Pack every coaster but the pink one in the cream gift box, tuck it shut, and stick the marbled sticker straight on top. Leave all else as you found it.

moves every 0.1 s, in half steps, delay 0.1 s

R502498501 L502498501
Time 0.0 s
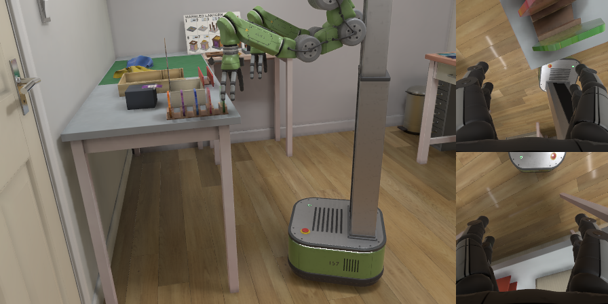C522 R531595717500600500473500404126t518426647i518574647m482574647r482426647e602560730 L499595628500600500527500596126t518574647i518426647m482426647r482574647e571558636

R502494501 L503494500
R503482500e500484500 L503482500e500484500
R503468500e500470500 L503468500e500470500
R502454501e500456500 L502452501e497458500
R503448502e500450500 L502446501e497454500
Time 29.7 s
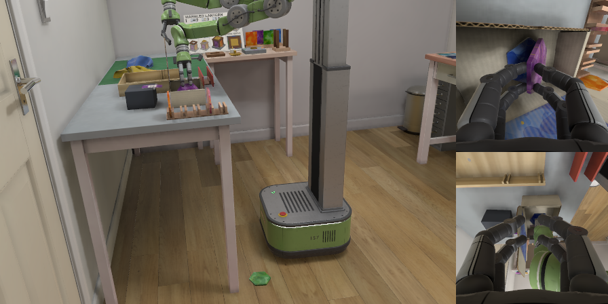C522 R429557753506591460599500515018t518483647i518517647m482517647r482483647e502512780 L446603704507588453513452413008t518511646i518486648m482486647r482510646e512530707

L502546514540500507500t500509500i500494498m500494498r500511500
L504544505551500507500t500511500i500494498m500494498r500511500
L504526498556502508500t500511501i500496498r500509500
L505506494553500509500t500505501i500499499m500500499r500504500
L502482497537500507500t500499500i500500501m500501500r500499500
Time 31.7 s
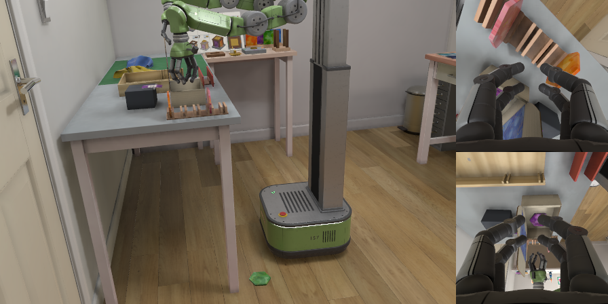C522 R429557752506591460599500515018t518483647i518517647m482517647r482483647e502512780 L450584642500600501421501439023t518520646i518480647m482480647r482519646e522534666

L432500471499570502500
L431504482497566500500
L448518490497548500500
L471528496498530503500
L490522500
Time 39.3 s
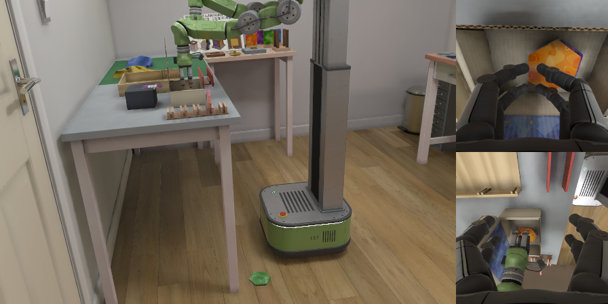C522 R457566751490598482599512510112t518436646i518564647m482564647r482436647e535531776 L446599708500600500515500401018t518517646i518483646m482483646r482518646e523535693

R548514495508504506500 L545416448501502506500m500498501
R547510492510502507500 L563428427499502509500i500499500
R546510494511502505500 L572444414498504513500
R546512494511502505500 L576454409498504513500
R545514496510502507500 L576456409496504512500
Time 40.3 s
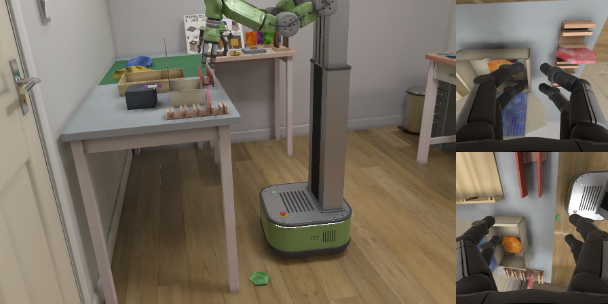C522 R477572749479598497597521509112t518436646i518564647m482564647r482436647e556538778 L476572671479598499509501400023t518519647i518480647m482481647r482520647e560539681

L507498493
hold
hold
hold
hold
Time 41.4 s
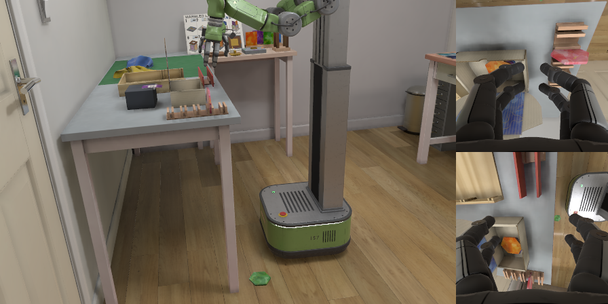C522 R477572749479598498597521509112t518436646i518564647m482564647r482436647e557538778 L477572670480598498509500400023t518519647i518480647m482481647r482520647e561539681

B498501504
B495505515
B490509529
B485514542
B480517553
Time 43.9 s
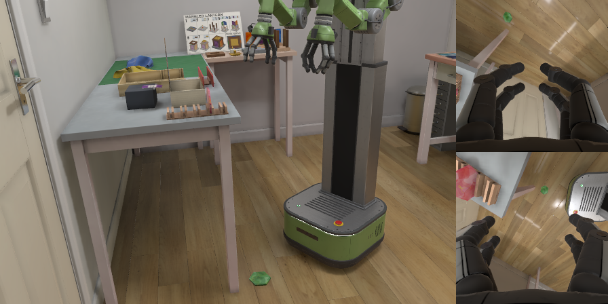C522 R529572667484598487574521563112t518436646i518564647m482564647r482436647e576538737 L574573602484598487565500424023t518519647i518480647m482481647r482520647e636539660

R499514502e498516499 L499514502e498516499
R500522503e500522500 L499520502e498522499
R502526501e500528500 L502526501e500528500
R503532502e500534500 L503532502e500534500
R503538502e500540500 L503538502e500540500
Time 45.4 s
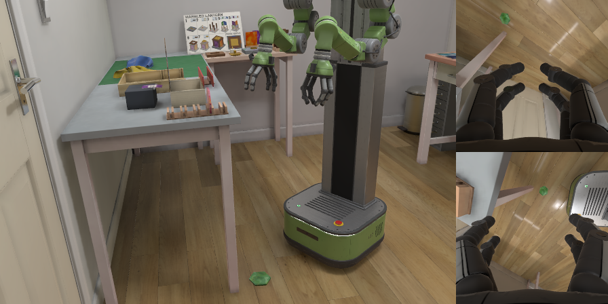C522 R529604667484598487574521563112t518436646i518564647m482564647r482436647e577569737 L574604602484598487565500424023t518519647i518480647m482481647r482520647e636570660

R500542500e498544499 L500542503e500544500
R502542501e500544500 L500542503e500544500
R503540502e500542500 L502540501e500542500
R502540501e500542500 L502540501e500542500
R500544503e500544500 L502544501e500544500
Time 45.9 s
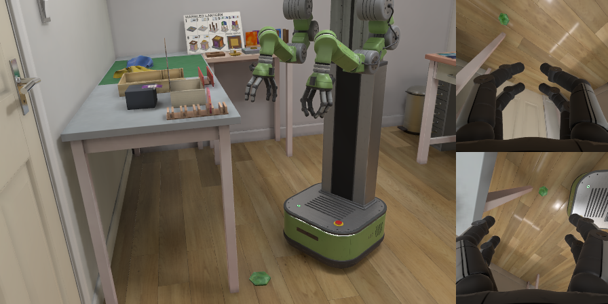C522 R529615667484598487574521563112t518436646i518564647m482564647r482436647e577580737 L574615602484598487565500424023t518519647i518480647m482481647r482520647e636581660

R500544503e500544500 L502542501e500544500
R502540501e500542500 L502540501e500542500
R502538501e498540499 L502538501e498540499
R502538501e498540499 L500540503e500540500
R502540501e500540500 L500540503e500540500
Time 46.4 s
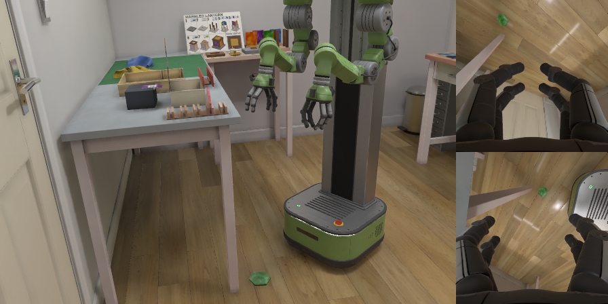C522 R529626667484598487574521563112t518436646i518564647m482564647r482436647e577591737 L574627602484598487565500424023t518519647i518480647m482481647r482520647e636592660

R500540500e500540500 L502540501e498540499
R502540501e500540500 L502538501e498540499
R500538503e500540500 L502538501e498540499
R500538503e500540500 L500538500e498540499
R502538501e498540499 L502538501e498540499
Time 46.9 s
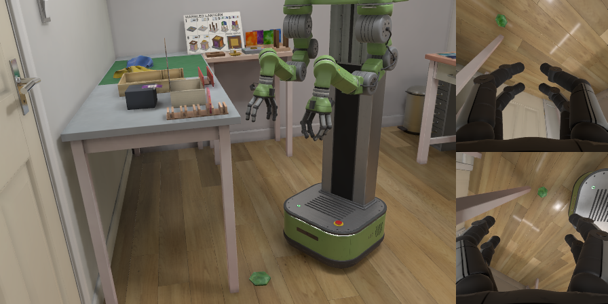C522 R529637667484598487574521563112t518436646i518564647m482564647r482436647e577602737 L574637602484598487565500424023t518519647i518480647m482481647r482520647e636603660

R502540501e498542499 L502540501e500540500
R502538501e498540499 L502538501e500540500
R502540501e500540500 L500540503e500540500
R502538501e500538500 L500538503e498540499
R502538501e500540500 L502538501e498540499
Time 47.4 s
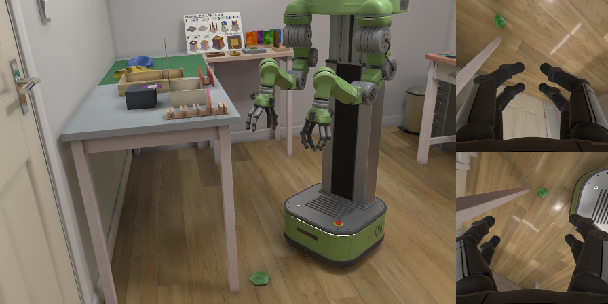C522 R529648667484598487574521563112t518436646i518564647m482564647r482436647e577613737 L574648602484598487565500424023t518519647i518480647m482481647r482520647e636614660

R499538502e498540499 L500536500e498538499
R499538502e498540499 L500538500e500538500
R502536501e500538500 L502536501e500538500
R502536501e500538500 L502536501e500538500
R502538501e500538500 L502538501e500540500
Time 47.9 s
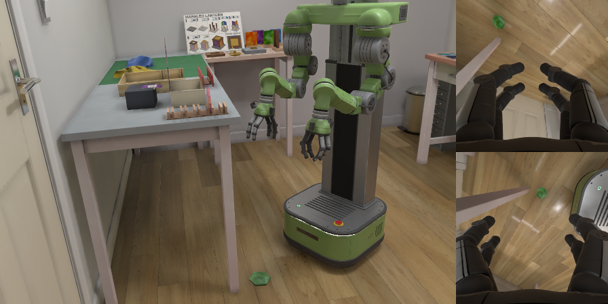C522 R529658667484598487574521563112t518436646i518564647m482564647r482436647e577623737 L574658602484598487565500424023t518519647i518480647m482481647r482520647e636624660

R502538501e500538500 L500540503e500540500
R502538501e500538500 L500536503e500538500
R500536500e500538500 L502536501e500536500
R500534500e498536499 L500534500e498536499
R502530501e498534499 L500530500e498534499
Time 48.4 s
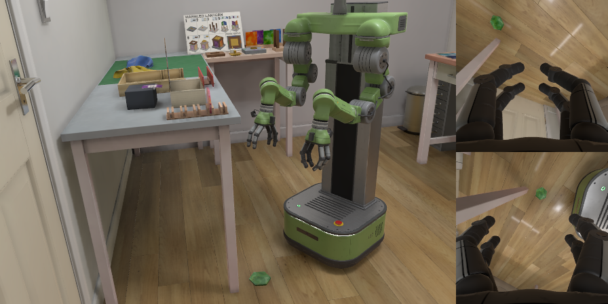C522 R529668667484598487574521563112t518436646i518564647m482564647r482436647e577633737 L574668602484598487565500424023t518519647i518480647m482481647r482520647e636634660

R500524503e498530499 L502524501e498532496
R500518503e500524497 L502518501e500526497
R502512501e500516497 L502512501e500514497
Re500506500
hold
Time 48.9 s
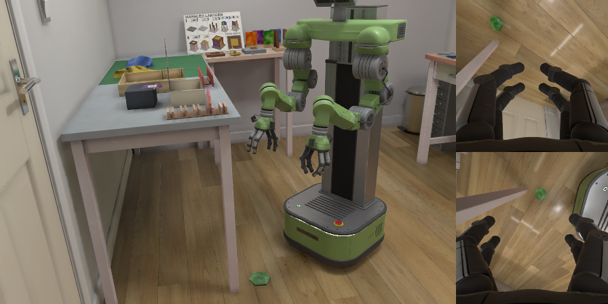C522 R529672667484598487574521563112t518436646i518564647m482564647r482436647e576638737 L574672602484598487565500424023t518519647i518480647m482481647r482520647e636639660

hold
Re500502497 Le500502497
hold
hold
R502504501e500502500 L499502502e498502499
R502510501e500510500 L500510503e500510500
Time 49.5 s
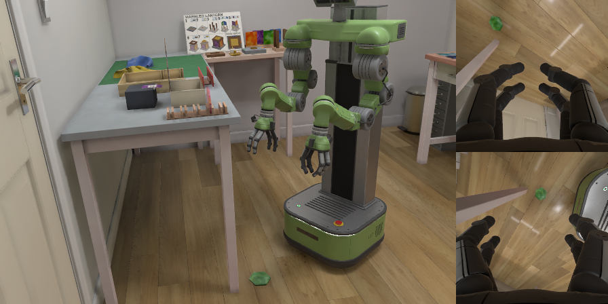C522 R529672667484598487574521563112t518436646i518564647m482564647r482436647e576638737 L574672602484598487565500424023t518519647i518480647m482481647r482520647e635639660

R500518503e500518500 L502518501e500518500
R499526502e500526500 L502526501e501526498
R500532500e500530500 L500532500e500530500
R502540501e502534501 L500540500e502534501
R502538501e502536501 L502538501e502536501
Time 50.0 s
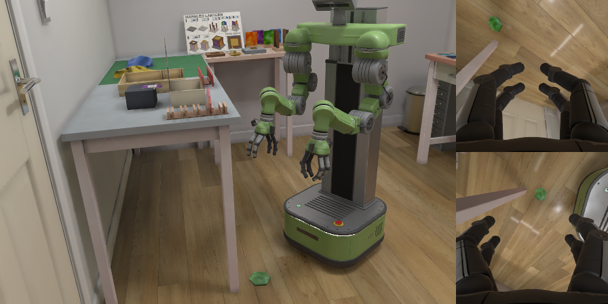C522 R529679667484598487574521563112t518436646i518564647m482564647r482436647e577645737 L574679602484598487565500424023t518519647i518480647m482481647r482520647e636646660

R502538501e500538500 L502536501e500538500
R500534500e500536500 L502534501e500538500
R500536500e500536500 L502536501e500536500
R502534501e500536500 L500534503e500534500
R502532501e500534500 L499532502e500534500
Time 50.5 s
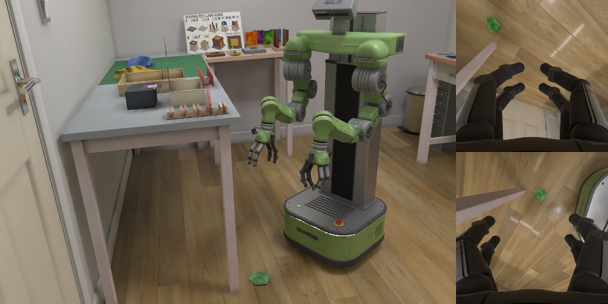C522 R529689667484598487574521563112t518436646i518564647m482564647r482436647e577655737 L574689602484598487565500424023t518519647i518480647m482481647r482520647e636656660

R500532503e500534500 L500532500e498534499
R499534502e500534500 L502534501e500534500
R500536500e500536500 L502536501e500534500
R502532501e500534500 L502532501e500534500
R502532501e500534500 L500532500e500534500
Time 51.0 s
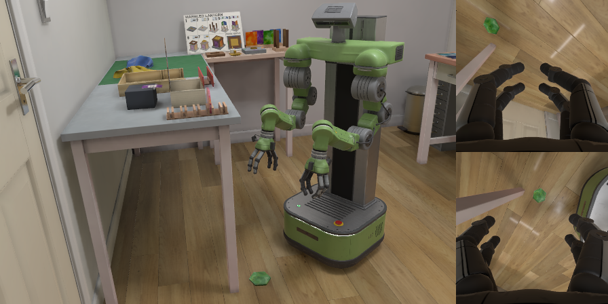C522 R529698667484598487574521563112t518436646i518564647m482564647r482436647e577664737 L574698602484598487565500424023t518519647i518480647m482481647r482520647e636665660

R502532501e500532500 L500530500e498534499
R500532500e500532500 L502532501e500534500
R502530501e500532500 L502530501e500532500
R502530501e500532500 L502530501e500532500
R502530501e500532500 L500530500e500532500
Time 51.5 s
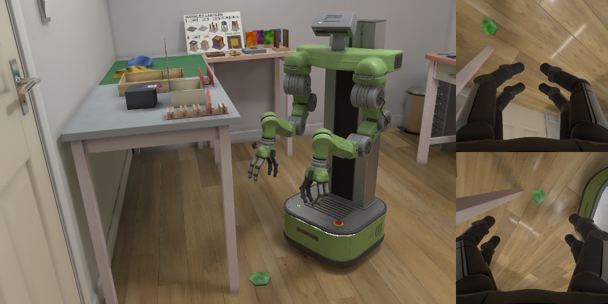C522 R529707667484598487574521563112t518436646i518564647m482564647r482436647e577672737 L574707602484598487565500424023t518519647i518480647m482481647r482520647e636674660

R500530500e498532499 L499532502e500532500
R500530500e498532499 L500532503e500532500
R499532502e500532500 L502530501e500532500
R500532503e500532500 L502530501e500532500
R502532501e500532500 L500530500e500532500
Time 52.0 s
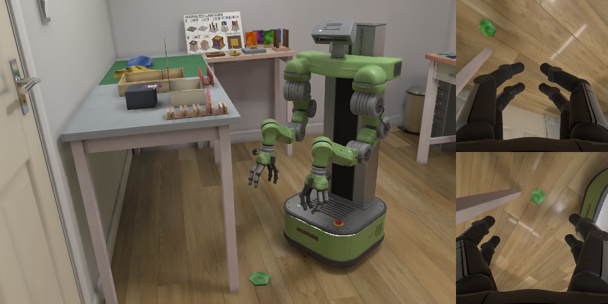C522 R529715667484598487574521563112t518436646i518564647m482564647r482436647e577681737 L574715602484598487565500424023t518519647i518480647m482481647r482520647e636682660

R502532501e500532500 L500532500e500532500
R500530500e500532500 L500532500e500532500
R500530500e500532500 L502530501e500532500
R500530500e500532500 L502530501e500532500
R502530501e500532500 L502530501e500532500
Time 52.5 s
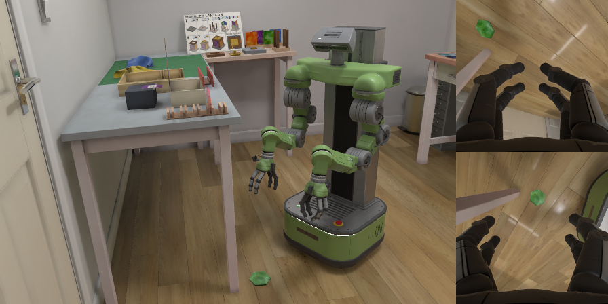C522 R529723667484598487574521563112t518436646i518564647m482564647r482436647e577689737 L574724602484598487565500424023t518519647i518480647m482481647r482520647e636691660

R502530501e500532500 L500530500e500530500
R502530501e500530500 L500528500e500530500
R500528500e500530500 L500528500e500530500
R500528500e500530500 L502528501e500530500
R499528502e500530500 L502528501e500530500
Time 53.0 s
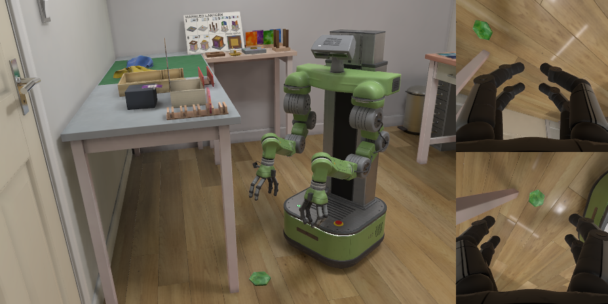C522 R529731667484598487574521563112t518436646i518564647m482564647r482436647e577697737 L574732602484598487565500424023t518519647i518480647m482481647r482520647e636699660

R500528503e500530500 L499528502e500530500
R502530501e500530500 L499530502e500530500
R500530500e500530500 L500530500e500530500
R500530500e500530500 L502530501e500530500
R500530500e500530500 L502530501e500530500
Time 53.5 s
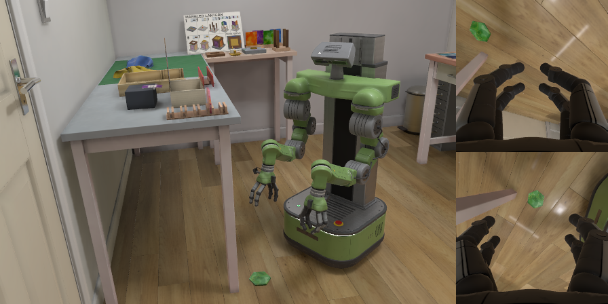C522 R529739667484598487574521563112t518436646i518564647m482564647r482436647e577705737 L574740602484598487565500424023t518519647i518480647m482481647r482520647e636706660

R502526501e500528500 L502526501e500530497
R502528501e500530500 L500528500e500530500
R502528501e500530500 L500528500e500530497
R500528500e500530500 L500528500e498530499
R500530500e500530500 L500528500e500530500
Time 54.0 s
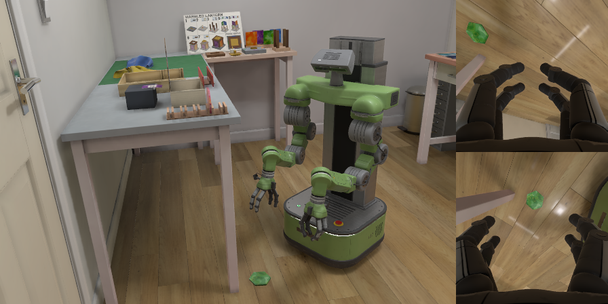C522 R529747667484598487574521563112t518436646i518564647m482564647r482436647e577713737 L574748602484598487565500424023t518519647i518480647m482481647r482520647e636714660

R500530500e500530500 L502530501e500530500
R500528500e500530500 L502528501e500530500
R502528501e500530500 L502528501e500530500
R502524501e500530497 L500524500e500528497
R500518500e498526496 L500518500e498524496
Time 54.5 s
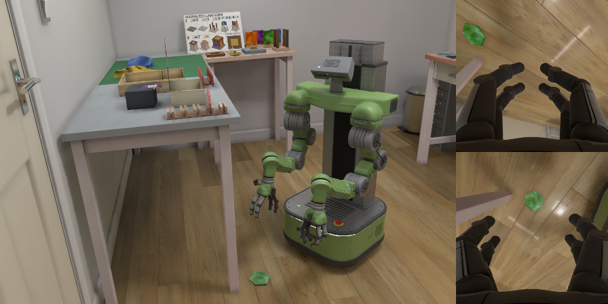C522 R529755667484598487574521563112t518436646i518564647m482564647r482436647e577721737 L574755602484598487565500424023t518519647i518480647m482481647r482520647e636722660

R500510500e498516496 L500510500e498516496
Re500504500 Le500504500
Re500500500 Le500500500
hold
hold
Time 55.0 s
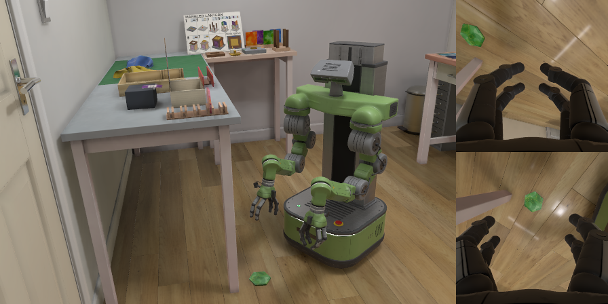C522 R529757667484598487574521563112t518436646i518564647m482564647r482436647e576723737 L574757602484598487565500424023t518519647i518480647m482481647r482520647e636724660

hold
hold
Re500498500 Le497510498
hold
R498510499t500502500 L498506506504498505500t500503500i500498500m500497500r500502500
R500498500t500505501i500494501m500494501r500506501 L500498500500500500500
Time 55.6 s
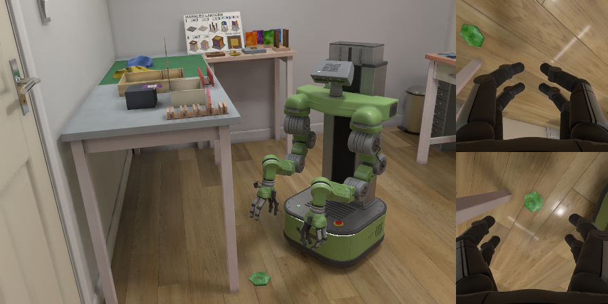C522 R529757667484598487574521563112t518436646i518564647m482564647r482436647e576723737 L574758602484598487565500424023t518519647i518480647m482481647r482520647e635726660

R502494501t500509502i500486502m500486502r500514502 Li500498500
Rt500512502i500480502m500480502r500520502
Rt500511501i500483501m500483501r500516501
Rt500508500i500488500m500488500r500512500
Rt500492498i500511498m500511498r500489498
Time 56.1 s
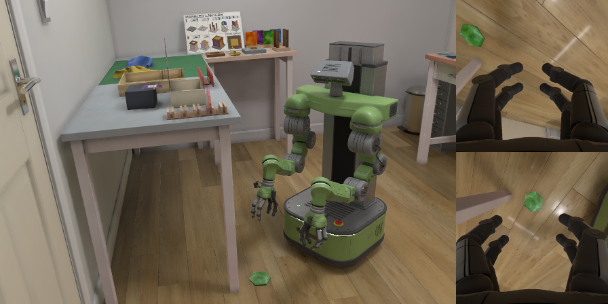C522 R529757667484598487574521563078t518450648i518545649m482545649r482455649e576723737 L574757602485598487565500424028t518522647i518478647m482478647r482521647e635725659

Rt500488498i500518498m500518498r500482498
Rr500483498
hold
hold
hold
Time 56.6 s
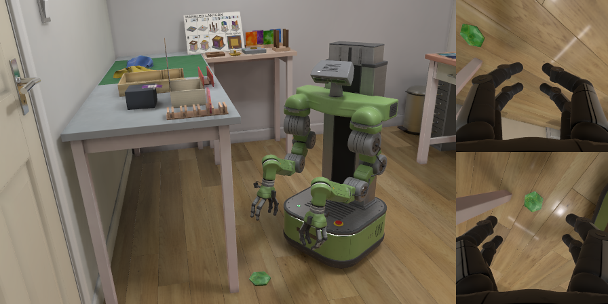C522 R529757667484598487574521563105t518439646i518560647m482560647r482440647e576723737 L574757602485598487565500424028t518522647i518478647m482478647r482521647e635725659

hold
R498510499 L486510502503498507500
R498522496501502498500 L469524502508498513500
R496536492502504497500e494526488 L454538502514496522500e496506495
R494548488502504497500 L444544502517496527500
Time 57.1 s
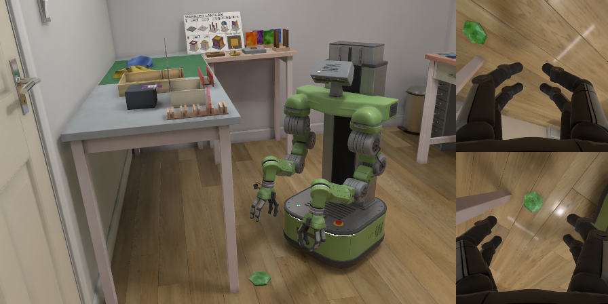C522 R529760666485598487575520563105t518439646i518561647m482561647r482439647e576725736 L569761602479597490565507425028t518522647i518478647m482478647r482522647e634727659

R492558487502504497500 L440548504519496531500
R493564485502504494500 L440548504519496531500
R493566485502504494500 L445548507519494531500
R492568484504504495500 L451546509521496532500
R492568484504506495500 L459546512522496531500
